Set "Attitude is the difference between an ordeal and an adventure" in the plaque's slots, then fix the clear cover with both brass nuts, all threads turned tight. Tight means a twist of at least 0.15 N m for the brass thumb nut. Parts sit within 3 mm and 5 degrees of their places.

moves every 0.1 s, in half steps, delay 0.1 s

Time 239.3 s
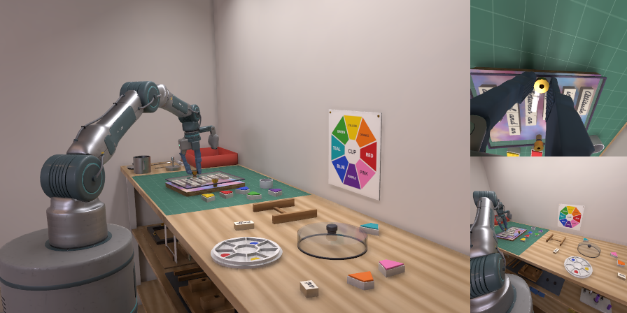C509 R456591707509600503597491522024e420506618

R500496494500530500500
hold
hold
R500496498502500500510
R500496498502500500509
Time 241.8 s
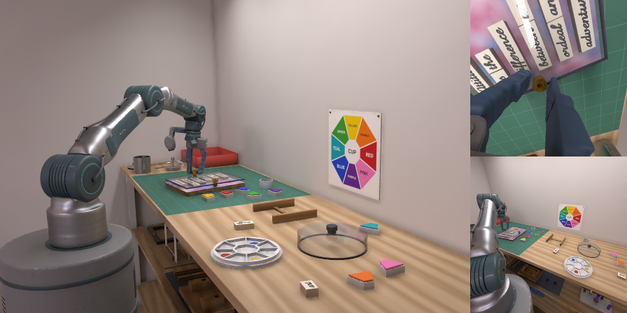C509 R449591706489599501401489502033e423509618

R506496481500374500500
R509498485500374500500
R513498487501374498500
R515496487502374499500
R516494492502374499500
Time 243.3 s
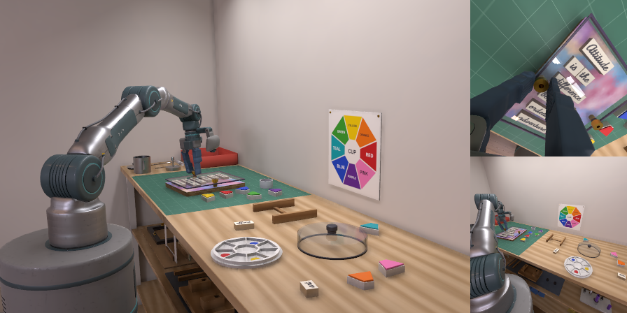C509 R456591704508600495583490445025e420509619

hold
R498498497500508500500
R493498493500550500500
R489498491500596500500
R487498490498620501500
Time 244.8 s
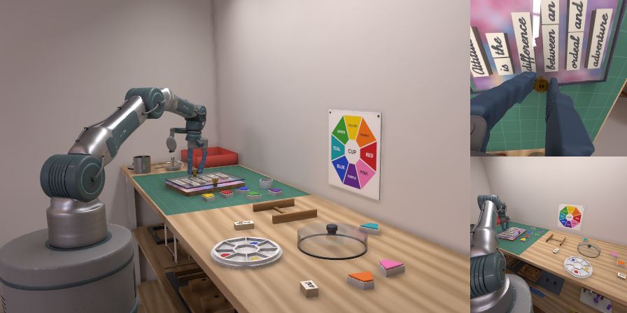C509 R450591706489599499401489490025e423510619

R504498510500626500500
R506498509500626500500
R508498507500626500500
R511498504500626500500
R512498502500626500500
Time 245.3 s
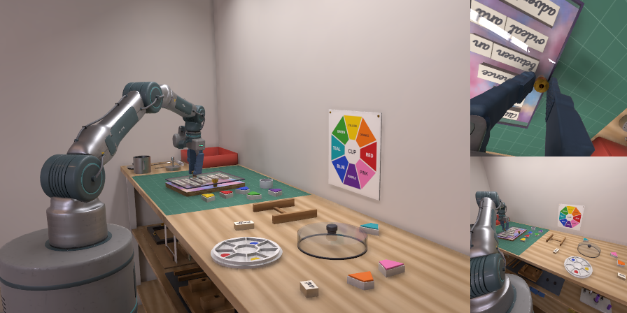C509 R451591709494599509448489585025e422506617

R512498497500626500500
R513498495500626500500
R512498492500626500500
R512498489500626500500
R509498487500626500500
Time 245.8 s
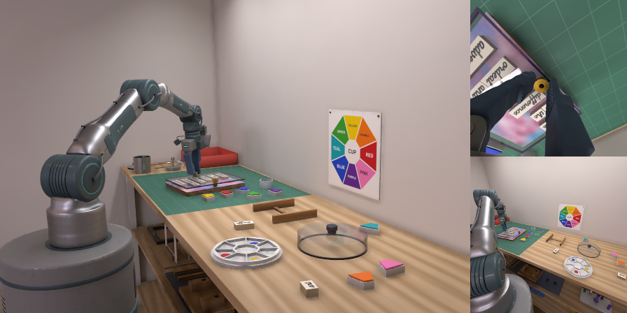C509 R455591709504599510544490589025e421503616

R506498485500626500500
R504498483499626502500
R500498482499618502500
R499498487498576500500
R498498492498530498500
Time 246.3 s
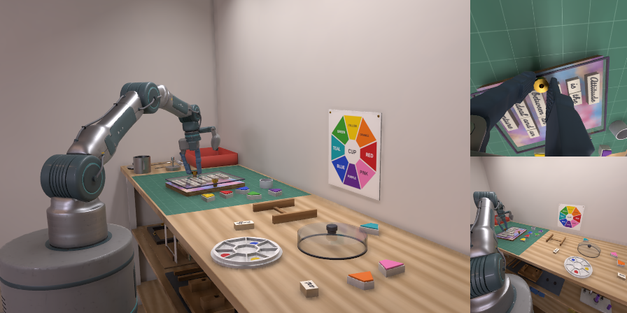C509 R456591706509600500599491493025e420506618

R498498496
R498498496500500500500
R498498496500500500510
R498498496500500500508
hold
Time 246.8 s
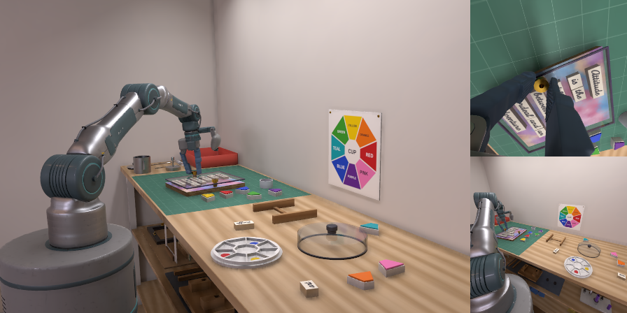C509 R456591706509600499599491487025e420507618

hold
R498496500500490500500
R501496506502448500500
R501496512502404500500
R498496514502378500500
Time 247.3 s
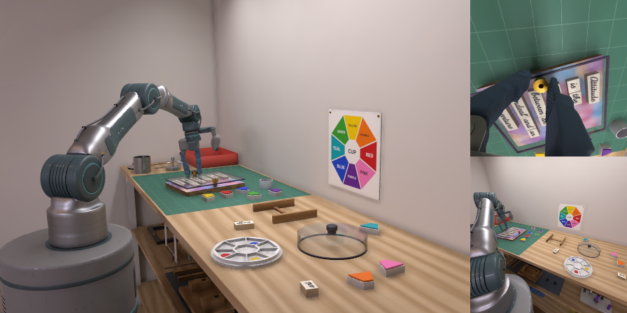C509 R457591707510600501599490510033e420507618

R493496513500374500500
R490496511502374501500
R487496507503374500500
R484496503503374500500
R482496500502374499500
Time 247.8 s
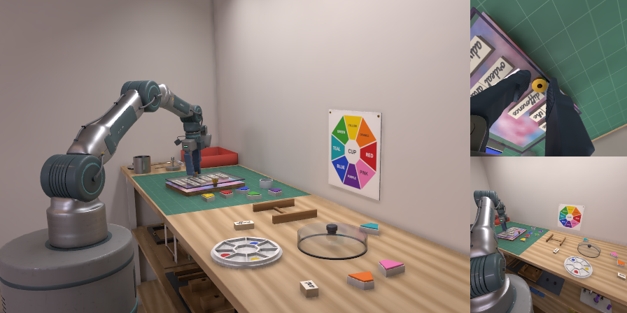C509 R455591710504599509545490589033e421505617

R481496496500374500500
R482498494500374500500
R484498490502374500500
R486498487502374501500
R486496482500374500500
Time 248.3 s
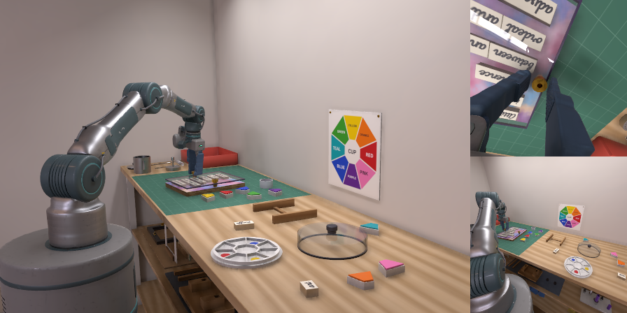C509 R450591709492599508431489572033e422506617

R491496479500374500500
R496496478500374500500
R501498477500374500500
R504498480500374500500
R506498483500374500500
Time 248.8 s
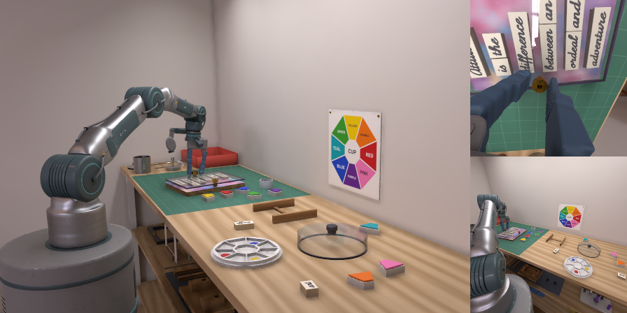C509 R449591705489599497405489470033e423510619

R509498484501374498500
R513498487501374498500
R515496487500374500500
R516496492500374500500
R518496498502374500500
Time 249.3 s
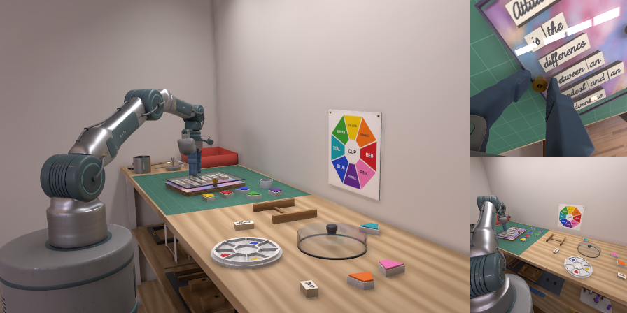C509 R452591702497599490486489402033e422512620

R516496502502374498500
R513496505500374498500
R509498509501382498500
R504498508501424498500
R500496503502470499483
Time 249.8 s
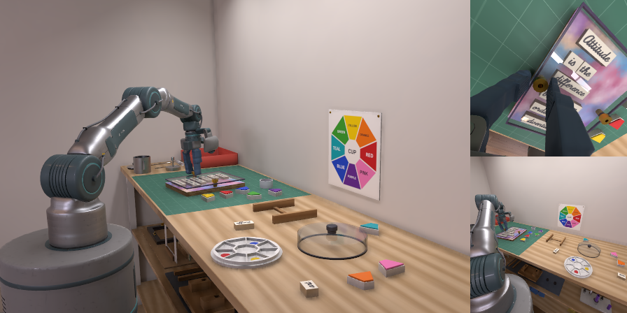C509 R456592704507600493575490434033e421510620

hold
R496496498
hold
R498496497500508500500
R493496493500550500500
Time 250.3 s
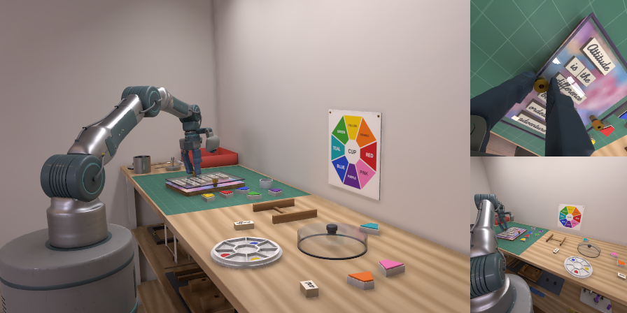C509 R456592704508600494583490445025e420509619

R489496491500596500500
R487496490500620500500
R485496493499626502500
R484496497499626502500
R484496498500626502500
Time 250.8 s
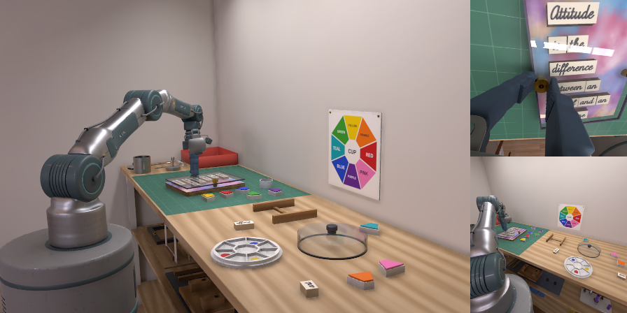C509 R453592703500599490510490401025e421512621

R484496502500628500500
R487496505500628500500
R488496508500626500500
R492496509501626502500
R494496511502626501500
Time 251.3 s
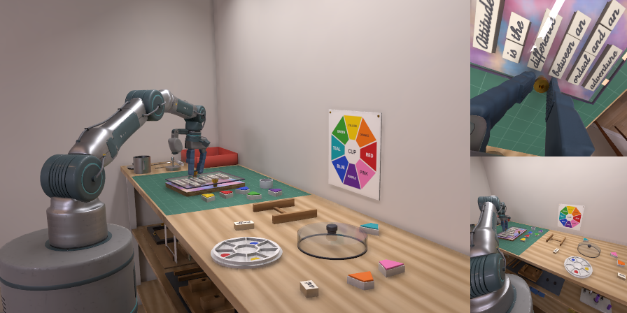C509 R450592704491599495415489448025e423512620

R497496512499626502500
R500496510500626502500
R504496510500626502500
R506496509500626500500
R510496506500626500500
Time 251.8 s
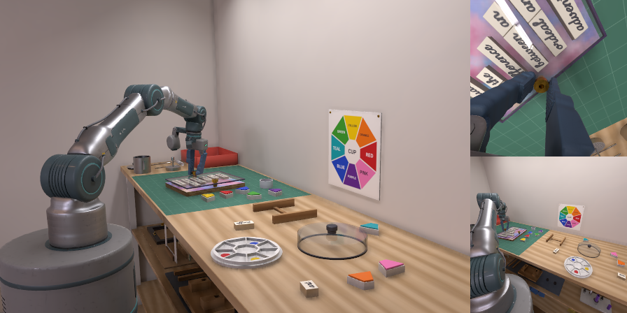C509 R450592708490599506416489554025e423508618

R511496504500626500500
R512496502500626500500
R512498497500626500500
R513498495500626500500
R512498492500626500500
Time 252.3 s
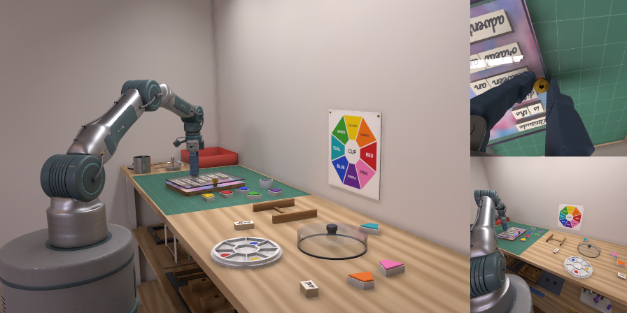C509 R454592710500599511512489599025e421504616

R512498489498626500500
R508498485498626501500
R506498485499626498500
R504498483498626499500
R500498482498618499500
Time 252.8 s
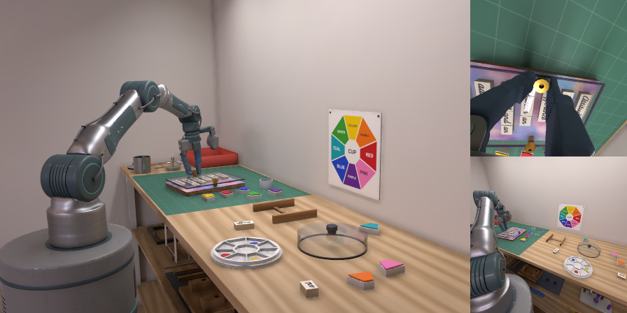C509 R456592707509600504594490533025e420505617

R499498487500578500500
hold
hold
R498498496500500500500
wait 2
R498498496500500500510
R498498496500500500508
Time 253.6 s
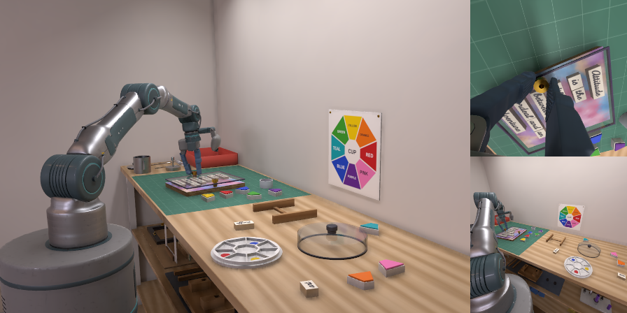C509 R457592706509600499599491487025e420507618

hold
hold
R498496498500490500500
R500496504500448500500
R501496512500404500500
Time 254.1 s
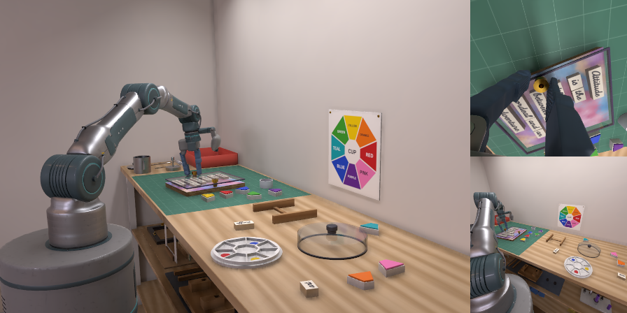C509 R457592706510600499599490493033e420507618

R498496514502380500500
R495496513502374500500
R490496511503374499500
R485498509501374498500
R483498504502374499500
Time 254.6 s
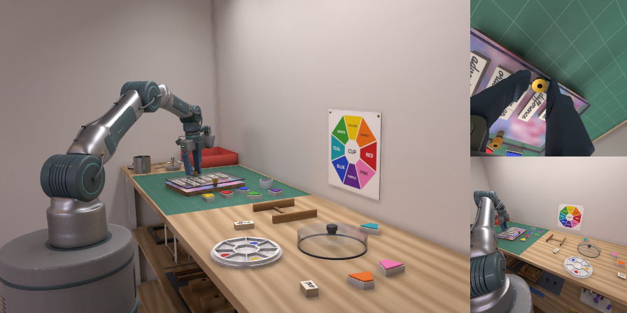C509 R455592710505599509555490583033e421505617

R482496500500374500500
R483496496500374502500
R482496492502374502500
R484498488502374500500
R484496486501374498500
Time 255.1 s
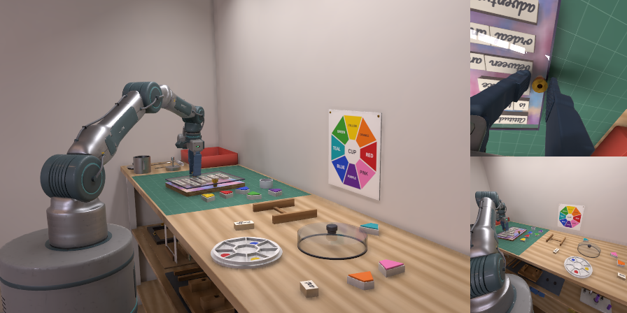C509 R451592710494599509449489585033e422506617

R488498483500372500500
R490496482500372500500
R497496479500374500500
R499498478500374500500
R504498478500374500500
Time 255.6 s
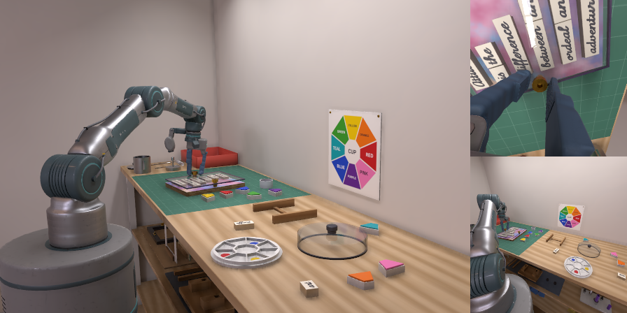C509 R449592706489599500401489491033e423509618

R506496481500374500500
R509496485500374500500
R513498487500374500500
R515498490502374499500
R516496492502376499500
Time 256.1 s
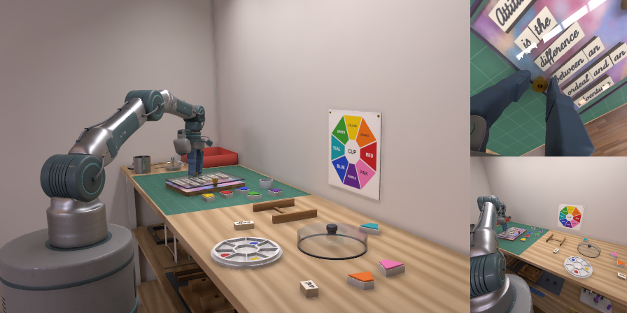C509 R451592703494599491455489411033e423512620

R518496496501376498500
R518498500500374498500
R513498507500374498500
R508498510501382498500
R502496507501424498500
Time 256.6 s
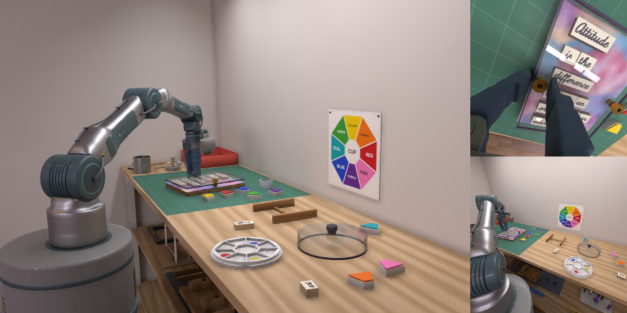C509 R455592703505600492560490420033e421510620

R498494501500470500483
R497496499
hold
R499498498502500499500
hold
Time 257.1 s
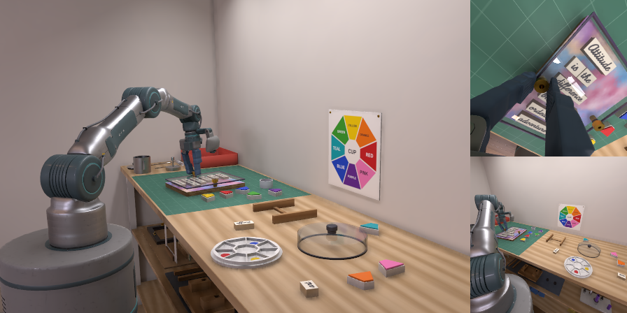C509 R456592704508600494583490445024e420510620

hold
R498496497500508500500
R495496492501550502490
R491498489501596502500
R487498490498622501500
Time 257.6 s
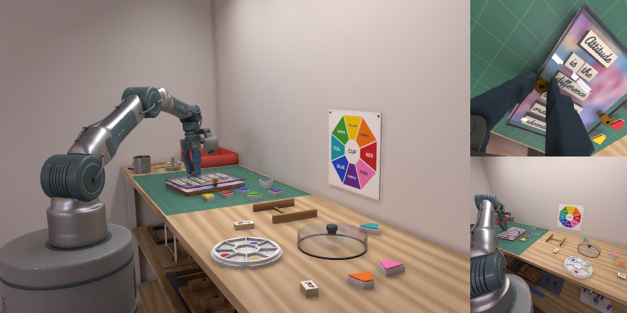C509 R456592704507600494575490435023e420510620

R486498492497626500500
R485498495500626500500
R484498497500626500500
R484498500498626502500
R486498503499626502500
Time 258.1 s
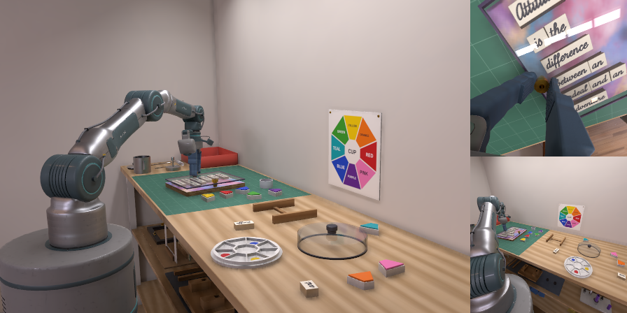C509 R452592703497600491476490403023e422513621

R487498506498626501500
R491498508498626501500
R493498509499624502500
R497498512501624503500
R500498510500626502500
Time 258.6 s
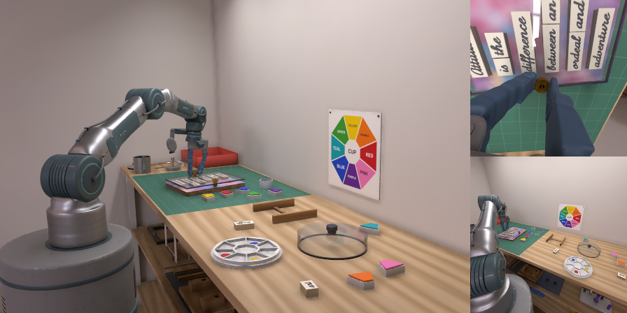C509 R450592706489599499401489490023e423511619

R502498510500626502500
R506498509500626500500
R508498507500626500500
R509498505500626500500
R512498502500626500500
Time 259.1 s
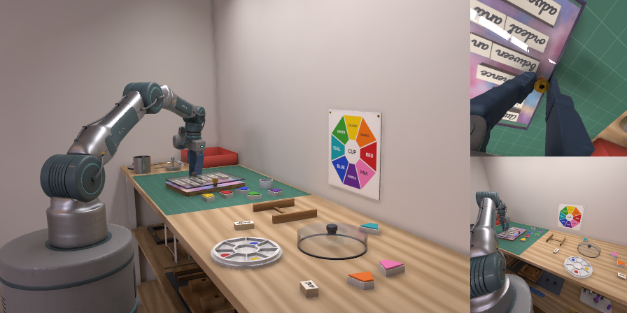C509 R451592709493599508439489578023e423506617

R512498499500626500500
R513498497500626500500
R512498492500626500500
R510498490500628500500
R509498487500628500500
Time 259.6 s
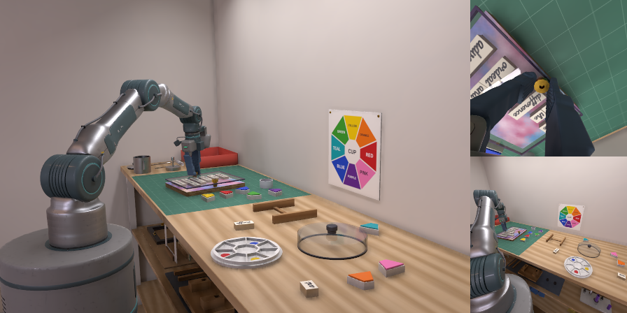C509 R455592709504599509553490584023e421504616

R506498485500626500500
R502498484500626500500
R502498483497618501500
R499498487498576500500
R498498494500530500500
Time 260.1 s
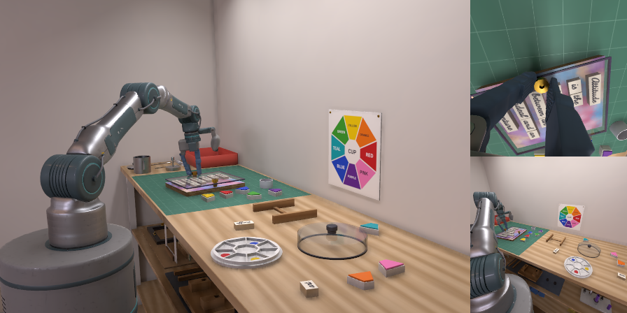C509 R456592706509600501600491501023e420506618

hold
R500498496500500500500
R500498496500500500510
R500498496500500500509
hold
hold
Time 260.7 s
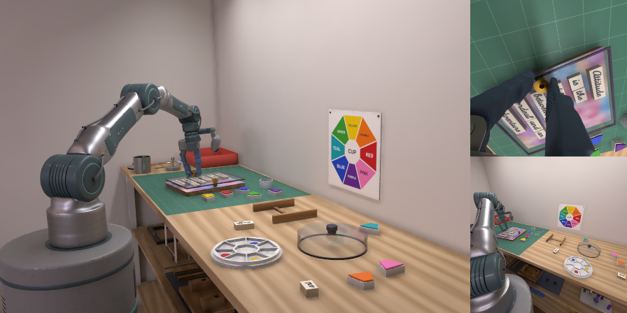C509 R456592706509600499599491488031e420507618

R498498498500492500500
R500498504500456500500
R503498510500414500500
R500496512502392498500
R496496513502388498500
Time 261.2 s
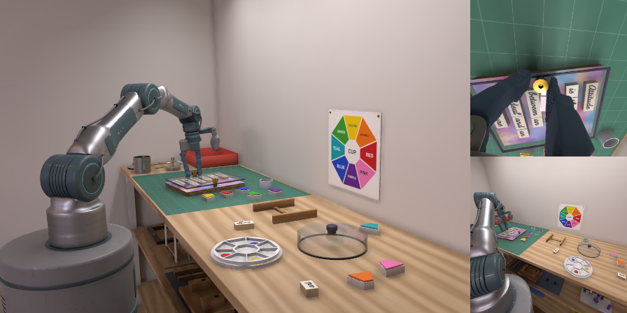C509 R457592707509600502596491527032e420507618

R491496512503386499500
R489498510502386501500
R487498504501388501500
R485498503500388500500
R483498500502388499500
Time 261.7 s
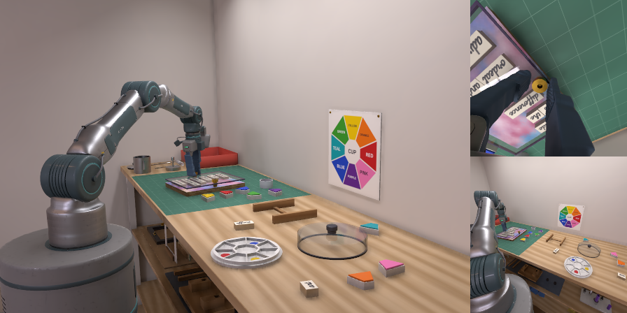C509 R455592710503599510539490592032e421505617

R483498497502388500500
R482496492502388500500
R484496490500386500500
R486496487500386500500
R490498486500388500500
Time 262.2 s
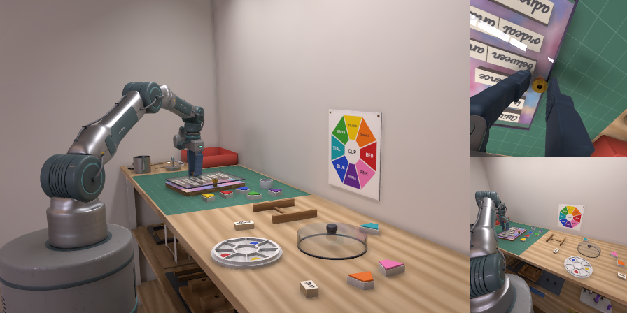C509 R450592709493599508436489576032e422506617

R495498483500388500500
R498498482500394500500
R500498487500432500500
R503498491500472500468
hold
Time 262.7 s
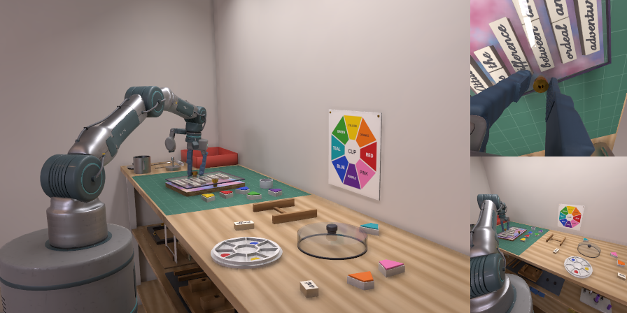C509 R449592707489599501401489507032e423509618

hold
hold
R500498498500508500500
R500498502500544500500
R502498506500582500500
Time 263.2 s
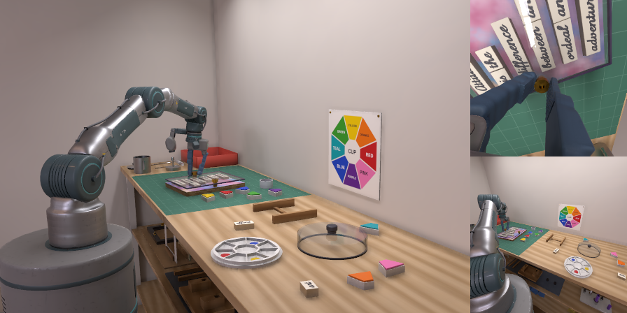C509 R450592707489599501401488510023e423510618

R503498508500602500500
R506498506500606500500
R507498505500606500500
R508498503500606500500
R510498500500608500500
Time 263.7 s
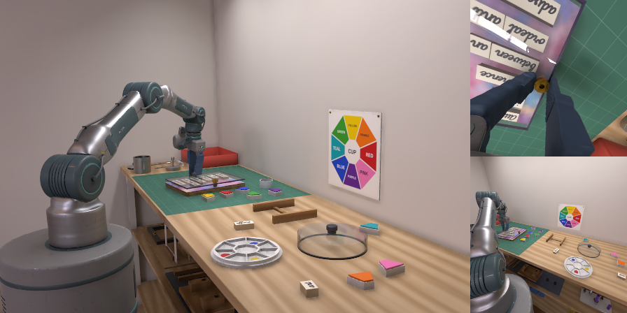C509 R451592709493599509439489579023e423506617

R510498498500604500500
R507498498500578500500
R504498496500552500500
R504498496500538500500
R504498496500536502500
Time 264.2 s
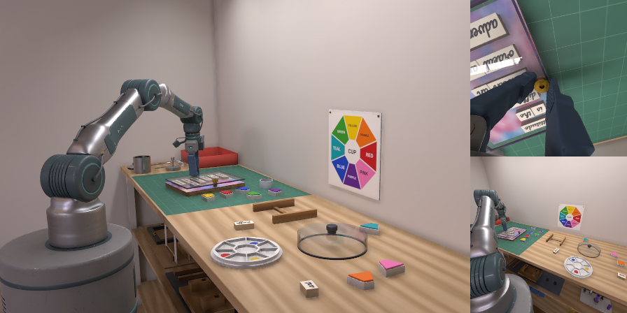C509 R454592709501599511514489598023e421503616

R503498495500536502500
R503498495500536500500
R503498495498536501500
R502500495498538501500
R502500495500540500500
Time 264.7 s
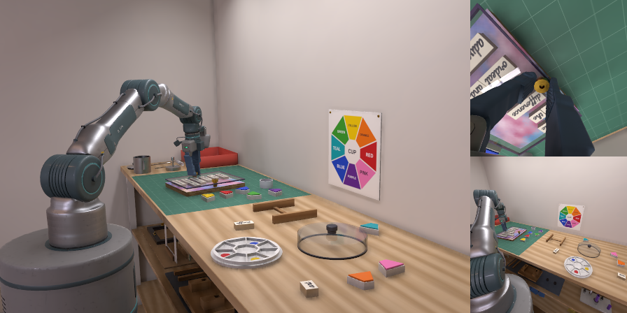C509 R454592709503599510541490591023e421504616

R502500495500538500500
R499496498500494500500
hold
hold
hold
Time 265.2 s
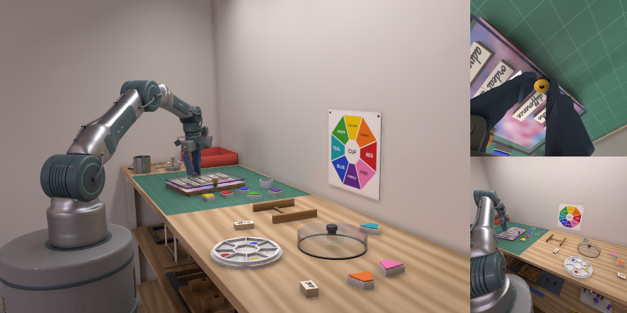C509 R455592709504600509552491585024e421504616

hold
R499496498500502500500
R501496497500508500500
R501496497502512499500
R501496497502512499500
R501496497500512500500
R499498496500512500500
